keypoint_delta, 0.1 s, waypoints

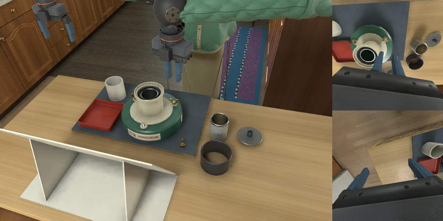R -439 439 917, 0 100 0, 94 0 -34, 110. L -4 462 649, 0 100 0, 84 0 -55, 24. Camera 663, -4 68 73, 100 6 0

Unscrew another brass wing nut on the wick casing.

R500500500501499500501500500 L501495508492501493506501509
